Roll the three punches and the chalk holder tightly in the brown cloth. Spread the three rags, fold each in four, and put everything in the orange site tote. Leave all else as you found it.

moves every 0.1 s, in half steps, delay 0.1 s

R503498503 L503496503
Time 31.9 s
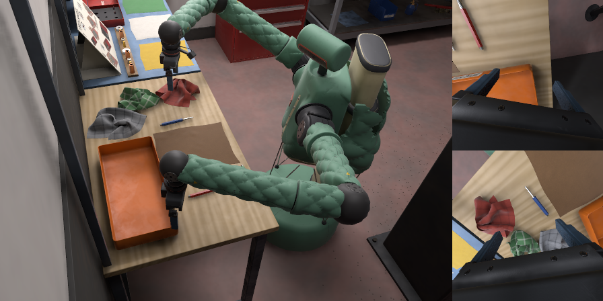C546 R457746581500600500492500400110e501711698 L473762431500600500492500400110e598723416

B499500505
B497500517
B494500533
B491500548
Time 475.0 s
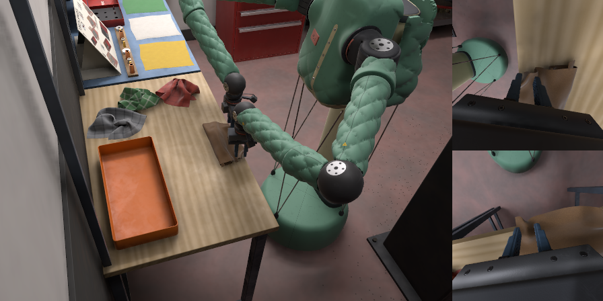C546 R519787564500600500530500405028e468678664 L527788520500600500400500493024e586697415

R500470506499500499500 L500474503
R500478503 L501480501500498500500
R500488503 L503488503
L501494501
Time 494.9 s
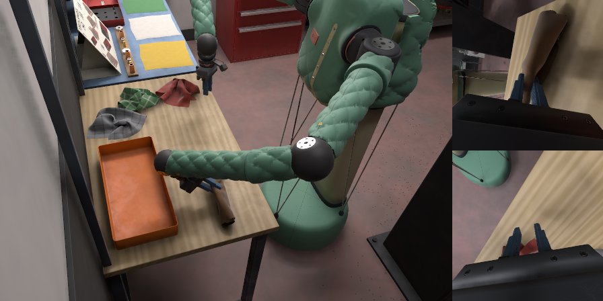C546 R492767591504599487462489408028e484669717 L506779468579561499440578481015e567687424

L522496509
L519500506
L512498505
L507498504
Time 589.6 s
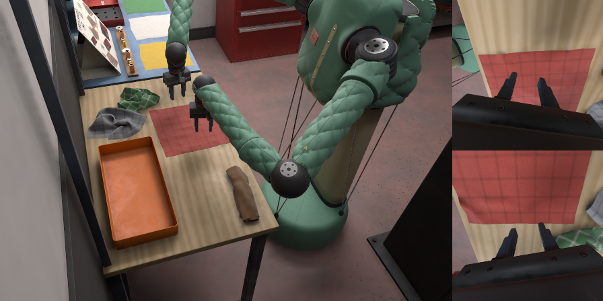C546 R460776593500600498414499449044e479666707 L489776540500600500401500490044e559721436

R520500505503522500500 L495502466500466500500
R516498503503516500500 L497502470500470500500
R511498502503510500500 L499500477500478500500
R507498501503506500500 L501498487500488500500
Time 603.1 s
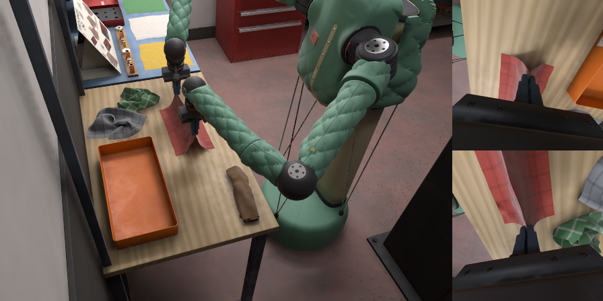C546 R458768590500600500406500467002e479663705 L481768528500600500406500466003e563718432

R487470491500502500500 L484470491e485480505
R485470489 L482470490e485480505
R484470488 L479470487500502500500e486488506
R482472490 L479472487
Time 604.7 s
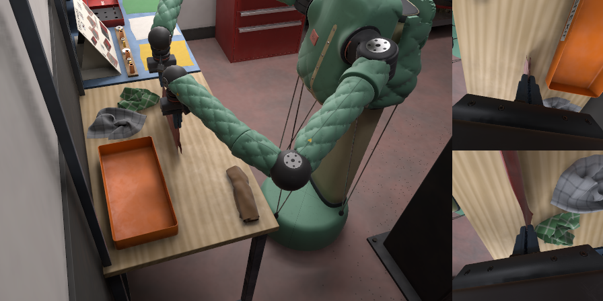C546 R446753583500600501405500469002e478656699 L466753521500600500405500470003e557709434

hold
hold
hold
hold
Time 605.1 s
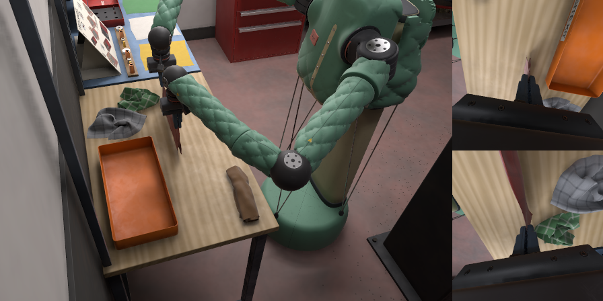C546 R446753583500600501405500469002e478656699 L466753521500600500405500470003e557709434

hold
hold
hold
hold
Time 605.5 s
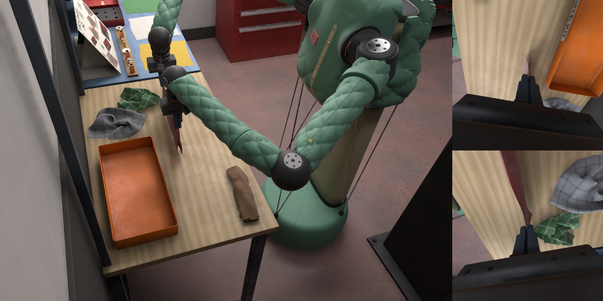C546 R446753583500600501405500469002e478656699 L466753521500600500405500470003e557709434

hold
hold
hold
hold
R506500503499500501500 L506500503
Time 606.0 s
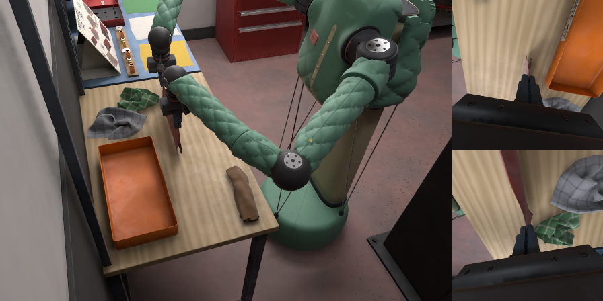C546 R446753583500600501405500469002e478656699 L466753521500600500405500470003e557709434

R510504504 L511504502499500501500
R516508506497500503500 L516508503499500504500
R520510507499500504500 L522510506499500504500
R525514509497500506500 L526514507499500504500
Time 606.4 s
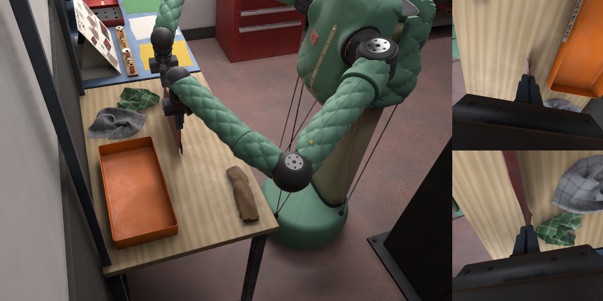C546 R448755584498600499405498469002e478657700 L468755521498600500405498469003e558710433

R526516507497502506500 L526516507497500506500
R526518507497500506500 L526516507499500507500
R527518508497500506500 L527516508499500507500
R529518510497500506500 L527518508497500506500
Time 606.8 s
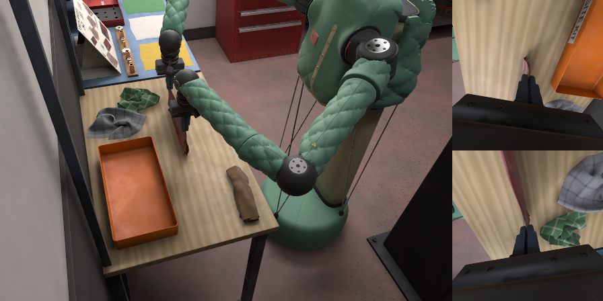C546 R453759586494600498405494469002e479658703 L473759523494600498405494469003e561712431

R527516508498500509500 L527516508496500507500
R527516508498500509500e497508495 L527516508498500509500
R527516508498500509500 L527516508499500507500
R526516507496500507500 L526518507497500506500
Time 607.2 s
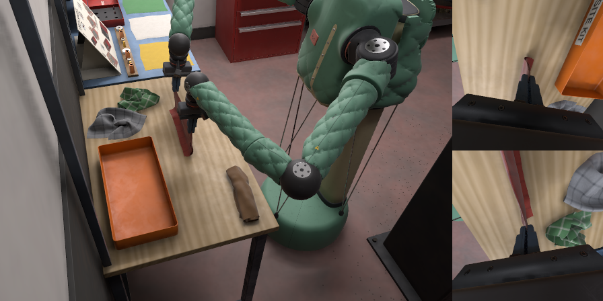C546 R458763588489599496405488470002e480659705 L478763524488599496405488470003e565714430

R527520508497500506500 L527520508496500507500
R525520509499500507500 L526518507498500509500
R523518507498500509500 L525516509498500509500
R526518507496500510500 L526518507498500509500e508508497
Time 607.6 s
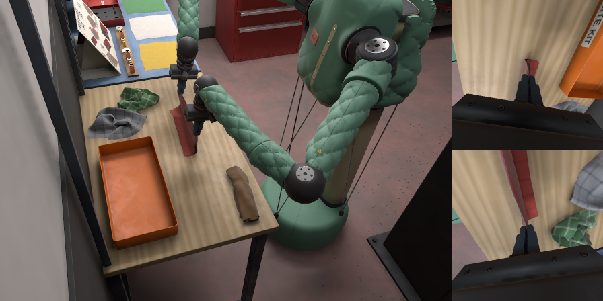C546 R463767589484598494406483470002e480661707 L483767526483598495406482470003e568717428

R526518507498500509500 L526520507498500509500
R526520507498500509500 L524520506498500509500
R523520507498500509500e496514496 L525520509498500509500
R525520509498500509500e496514496 L525520509498500509500
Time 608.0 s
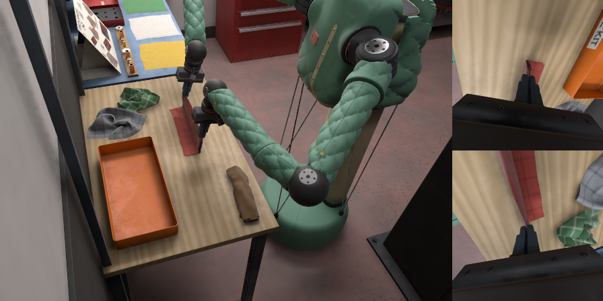C546 R468772591477597492407476471002e481664709 L488772527477597493408476470003e571718427

R526518507498500509500e496516496 L526518507498500509500
R526518507498500509500 L526518507498500509500
R526520507498500509500 L525520509498500509500
R525520509498500509500 L525520509498500509500
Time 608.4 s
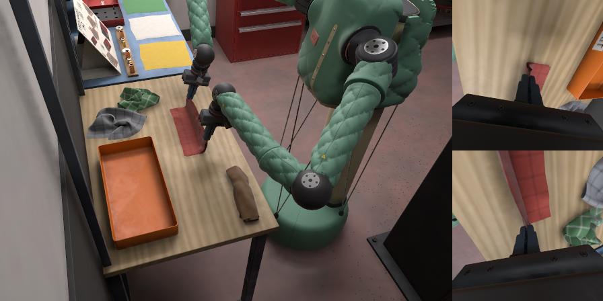C546 R473776592471595490409470471002e480666710 L493776529471595491409470471003e573721426

R526518507498500509500 L525518509498500509500
R526518507498500509500 L526518507496500507500
R526518507498500509500 L526518507496500507500
R525518509496500510500 L526518507498500509500
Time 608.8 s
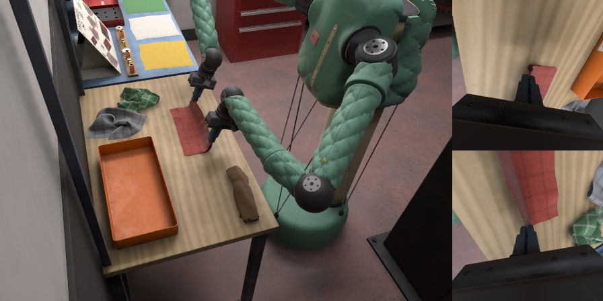C546 R478781594466593489411464471002e480671710 L498781531466593489411464471003e576725426

R525516509496500510500e497522497 L526518507498500509500
R527516508496500510500e497524497 L527516508496500510500
R526514507496500510500e502544507 L526514507496500510500
R527516508496500510500e505564518 L527514508498500511500
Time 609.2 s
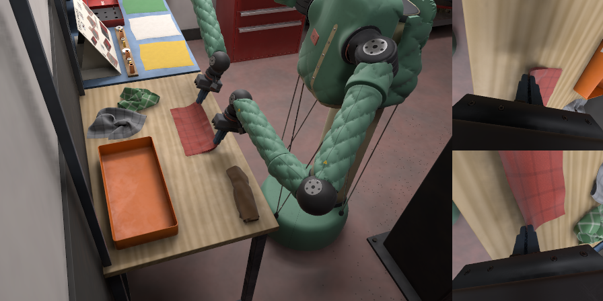C546 R483785595459590487414457472002e480676711 L503785532460591487414458472003e578728426

R527514508496500513500e506556514 L526514510496500513500e507512501
R527514508496500513500 L526514510495500512500e509518502
R523510507496500510500 L523508507496500510500e509518502
R519506506498500509500 L520508505499500507500
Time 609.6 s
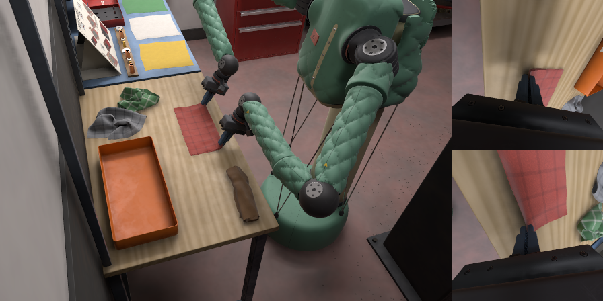C546 R488788597452586484418450474002e481686714 L508788534452587485418450473003e581731426

R514502502 L514504502499500504500
R509500502 L507500501
L503498503499500501500
L501498501
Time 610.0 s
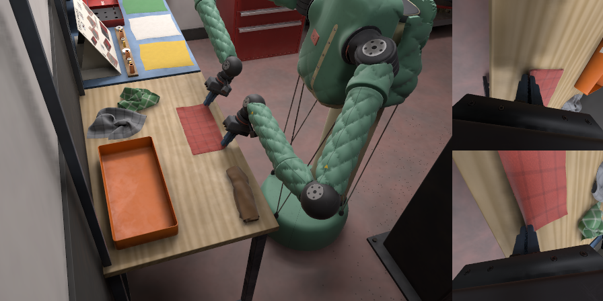C546 R490789598450585484419447474002e482689714 L510789534450585484419448474003e582734426

hold
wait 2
R501498499499500501510 L501496501500500500509
hold
R503498500500500500500
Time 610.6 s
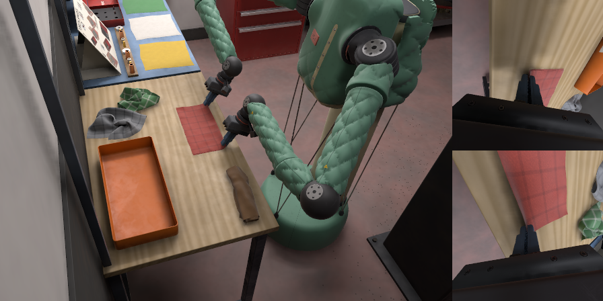C546 R490789598450585483419447474004e482689715 L510789535450585484419447474003e582734426

hold
L503498500
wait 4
R504496501 L504498501
R509494502 L507496501
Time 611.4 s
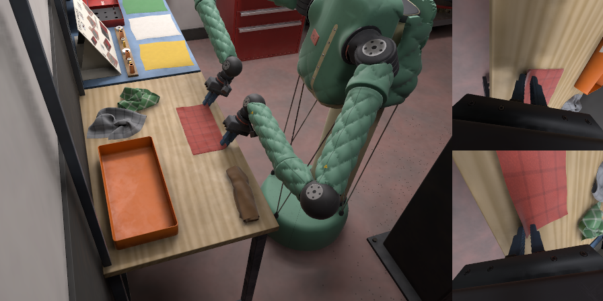C546 R490789598450585483419447474012e482689715 L510789535450585484419447474012e582734426

R513492504 L513492504
R517492505 L517490505
R519492506 L519492506
R517492505 L517492505
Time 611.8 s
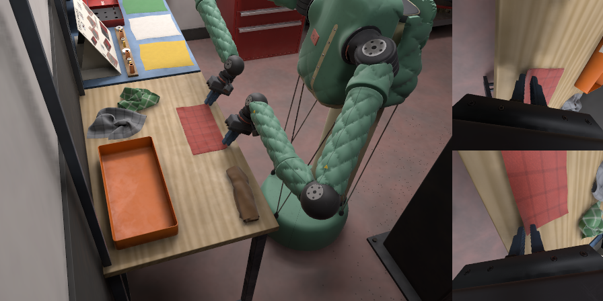C546 R492788598450585483419447474012e482689715 L513788535450585484419447474012e582734426

R517492505 L517492505
R513492504 L514494505
R510494504 L510496504
R507496501 L506496503
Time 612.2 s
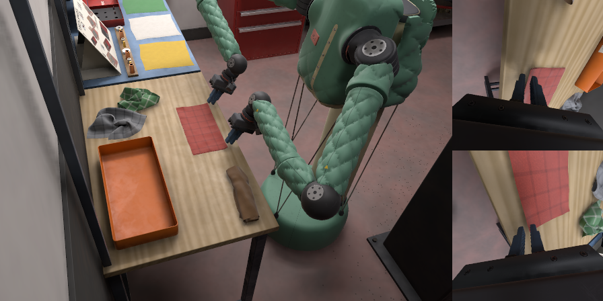C546 R495787599450585483419447474012e482690716 L516787536450585484419447474012e583735426

hold
hold
hold
R506494500503498500532 L503494500499502499532
R510488501506494500500e494484492 L503488500498506496500
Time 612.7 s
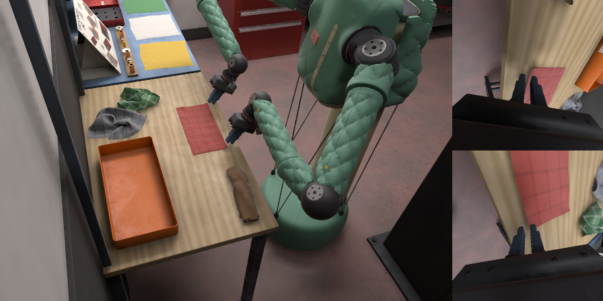C546 R496787600450585483419447474012e483690716 L516787536450585484419447474012e583735427

R517476502508488497500e494466489 L506476500498514490500
R523468502512482495500 L507466501495520485500
R522468496517476493500 L500464503493524483500
R519474490517472493500 L489466501493528481500
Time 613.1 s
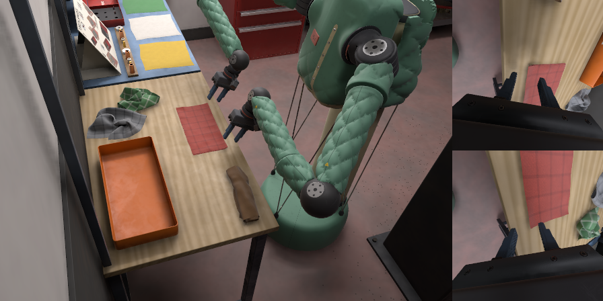C546 R499782600453587485421451462044e482684714 L516782537455588487413453485044e581730425

R511484485517472493500 L479478500493530481500e477452493
R503488481517470493500e492482476 L470484497495530482500
R500490479515470495500e494498486 L466488496496530480500
R503492479515470495500e491496484 L464486498496532480500
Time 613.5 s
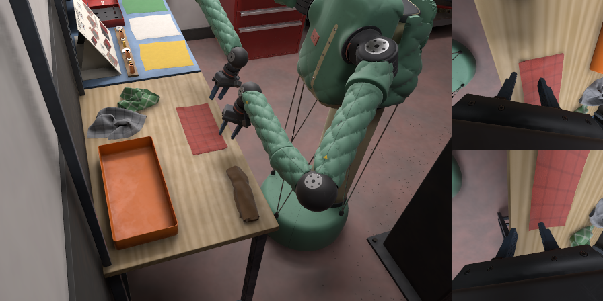C546 R501779596461591486430461441044e480677710 L511778536465593491406465506044e576721425

R503490479515470495500e487478470 L466486499496530483500
R503490479514470494500e488466462 L466488496496530483500
R503490479514468494500e489464461 L464488495498530482500
R500490479514470496500e488466462 L466488496498530482500
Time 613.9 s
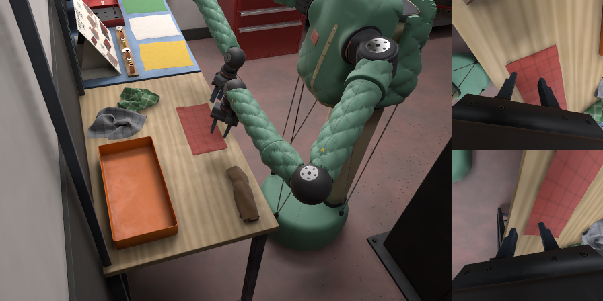C546 R501778592467594488443470423044e478673705 L503776536476597495406479528044e571714425

R500492476514468496500e488468457 L466490502496532483500
R501496474512468495500e488472460 L468494509496532486500
R501498472511468494500e489474455 L464496519498532487500
R500498470510468495500 L463500529502534489500
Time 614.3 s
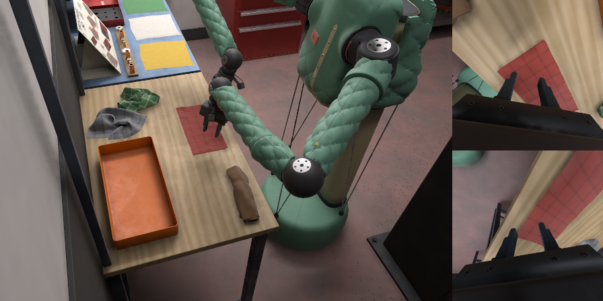C546 R500777587473596490462480410044e475666696 L496775536487599497413490549044e565710428

R501500469510466495500 L464504535502534489500
R502502467510466495500 L464504535504534490500
R501502466510466495500 L464506535504534490500
R501500466508468497500 L465506536504534490500
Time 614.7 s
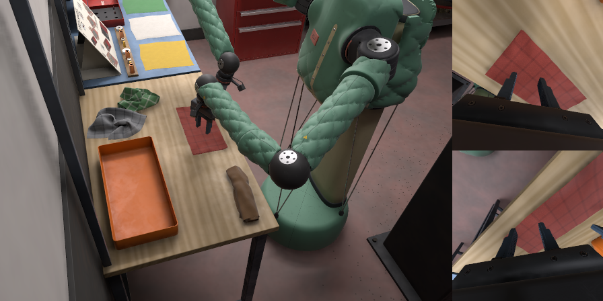C546 R500778580478597491485488402044e473662687 L488776543496600501428496569044e557709434

R502500467507468495500 L468504536502534491500
R502500467508468494500e493484454 L465504536502534491500
R501502469510468495500e493482451 L465504533504534490500
R501500469508468497500e495486452 L466504534504534490500
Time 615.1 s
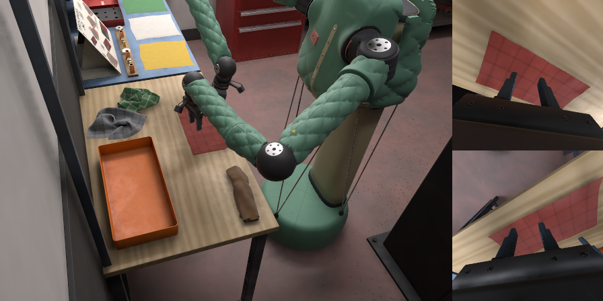C546 R500778573484598493507494400044e472658678 L480778550504600503446499584044e548709442

R500500470508470497500 L469504531502532491500
R501500474507474495500 L472504528504528493500
R502500483505482497500 L481500521503520494500
R504498490501490499500 L491498513500512497500
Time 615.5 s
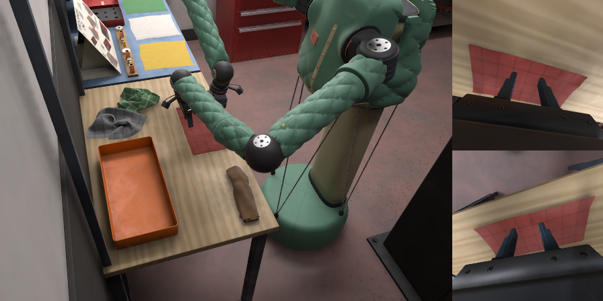C546 R500779567488599496528499404044e471655669 L473779556511599504466500594044e540710451

R503496497500496500500 L497498506500504500500
R503498500
hold
hold
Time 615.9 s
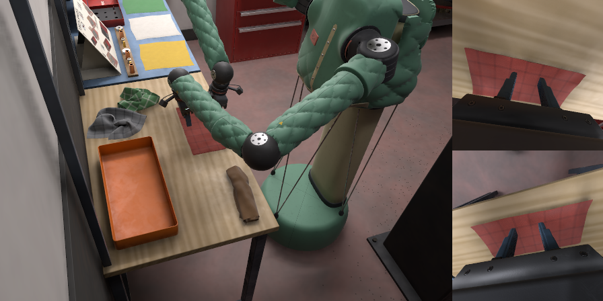C546 R500779566488599496531500405044e471655667 L472779558512599504470500595044e538710453

hold
R501502501 L501500499
R501506501501500499500 L501506499499500501500
R501518501501500496500 L501518501497500506500
R501528499503500494500 L501528501498500509500
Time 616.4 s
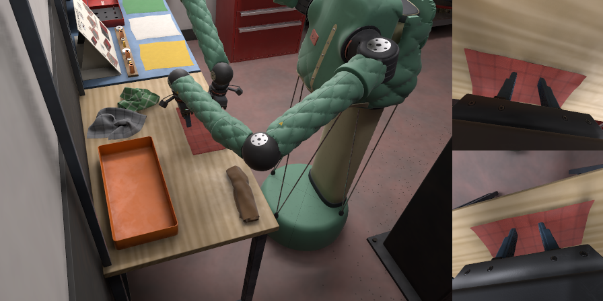C546 R500780566489599496530500405044e471655667 L472780557511599504469500595044e538710453

R503532500504500493500 L503532500498500509500e499516507
R503532500504500493500 L501532499498500509500e499510504
R501524501 L503522500e499510504
R501514501500500497500 L503510500e498514509
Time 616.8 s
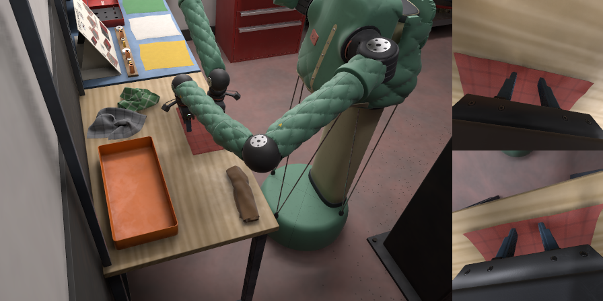C546 R499787566494600499530500405044e470660665 L472788557506600502470500595044e539712453

L501502501499500501500
hold
hold
hold
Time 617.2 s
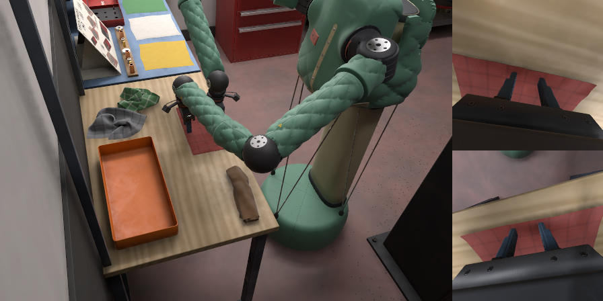C546 R499789566495600498530500405044e469662665 L472789557505600501470500595044e539713453

R503502500 L501502499
R503512500 L503512500
R503516500 L503514500
R501510499 L501510501
R501502499 L501504501
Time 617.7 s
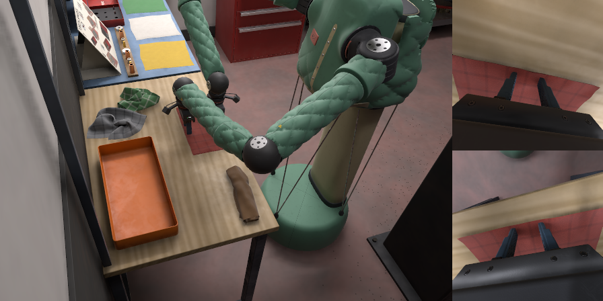C546 R500791566495600498530500405044e469664665 L472791557505600501469500595044e539714453

R501504501
R501502501500500500497
R501502501500500500490
R501502501500500500490
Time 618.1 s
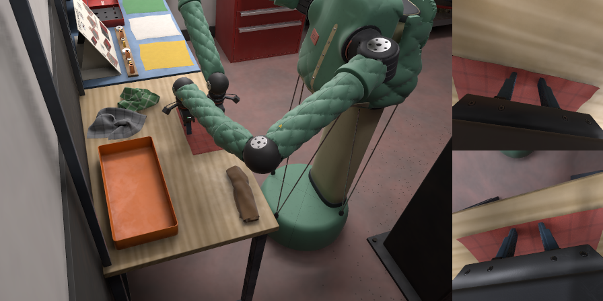C546 R499791566495600498530500405044e469664665 L472791557505600501469500595044e539715453

R503502500500500500490
R503502500500500500509
hold
hold
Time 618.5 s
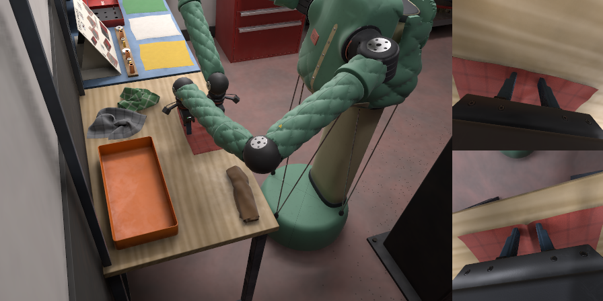C546 R499791566495600498530500405034e469664665 L472791557505600501469500595044e539715453

hold
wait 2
R501502501500500500490 L503504500500500500490
R501502501500500500490 L503502500500500500490
R501500501500500500490 L504502501500500500490
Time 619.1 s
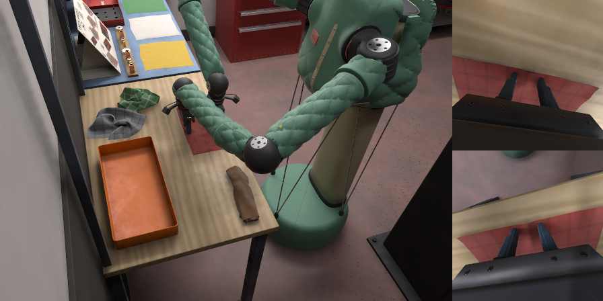C546 R499791566495600498530500405034e469664665 L472791557505600501469500595034e539715453

R504500501501500501493 L504502501500500500493
hold
hold
hold
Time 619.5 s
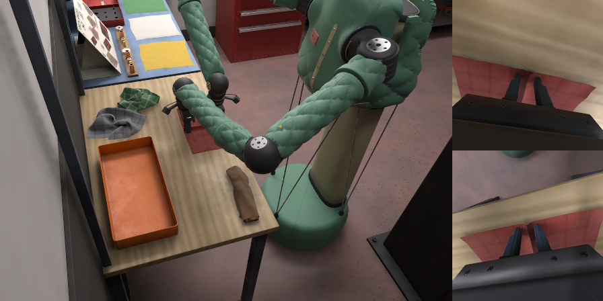C546 R499791566495600499530501405027e469664664 L472791557504600502469500595028e539715453

R501502501
hold
R504502501500500500503
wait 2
R501502501
R501502501500500500497
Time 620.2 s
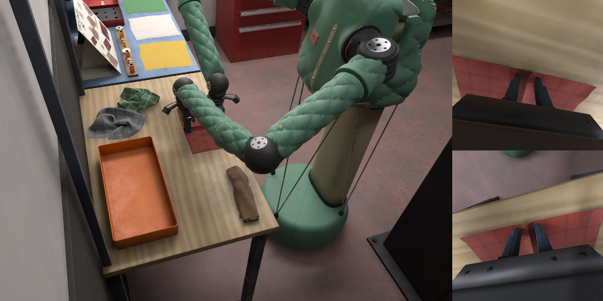C546 R499791566495600499530500405030e469664664 L472791557504600502469500595028e539715453

hold
hold
R503502500500500500490 L503502500500500500490
R503502500500500500490 L503502500500500500490
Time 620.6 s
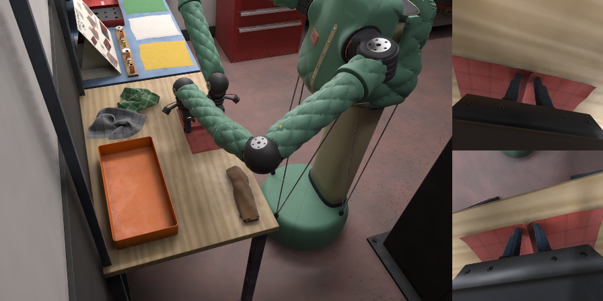C546 R499791566495600499530500405018e469664665 L472791557504600502469500595028e539715453

R503500503500500500496 L503502500499500499490
hold
R503502500 L504502501500500500497
R503502500
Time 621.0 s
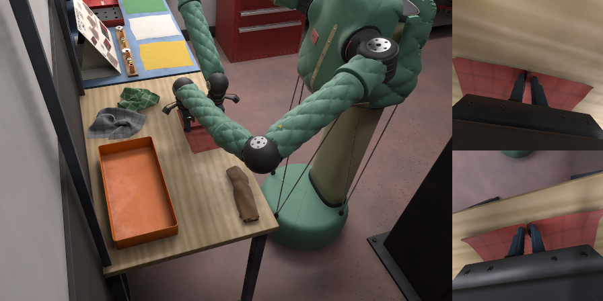C546 R499791566495600498530500405014e469664665 L472791557505600501469500595013e539714453

hold
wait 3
R503500500500500500493 L503502500501500499493
R503500500500500500493 L503502500501500499493
R503502500500500500493 L503504500500500500493
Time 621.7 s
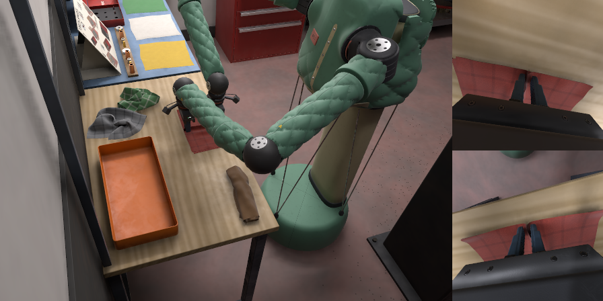C546 R499791566495600499530500405014e469664665 L472791557504600502469500595013e539715453

L504502501
hold
L503502500499500499495
hold
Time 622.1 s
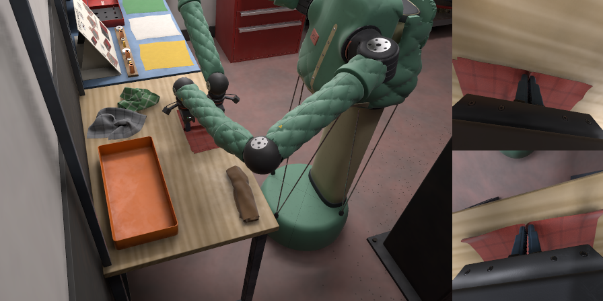C546 R499791566495600499530500405005e469664665 L472791557504600502469500595004e539715453

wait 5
L504504501
hold
L503502500
hold
